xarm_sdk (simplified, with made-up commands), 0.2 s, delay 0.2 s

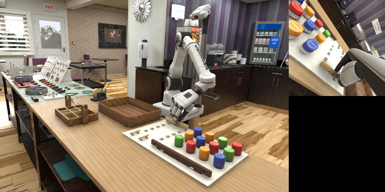R 432 321 828, 5 -35 -94, 99 -10 9, 0, tips 21 55 176, 23 76 177, 9 61 93, -14 58 82, -30 58 74. Base. Camera 1314 938 1248, -68 -69 -25, -72 70 3
arm.set_servo_cartesian([431.8, 320.5, 828.2, 174.3, 19.7, 82.1])
arm.set_gripper_position(0)
arm.move_thumb(21.5, 55.3, 175.7)
arm.move_index(23.3, 76.0, 177.4)
arm.move_middle(9.3, 61.5, 92.8)
arm.move_ring(-13.7, 57.9, 82.3)
arm.move_little(-30.3, 58.0, 74.5)
base.move(0.0, 0.0, 0.0)

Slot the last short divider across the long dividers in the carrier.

arm.set_servo_cartesian([431.6, 320.5, 862.3, 174.3, 19.7, 82.2])
arm.move_thumb(22.5, 68.1, 171.1)
arm.move_index(25.3, 63.7, 172.7)
arm.move_middle(9.3, 63.9, 88.8)
arm.move_ring(-14.7, 59.9, 80.3)
arm.move_little(-30.2, 58.6, 72.9)
base.move(0.1, -0.1, 0.0)
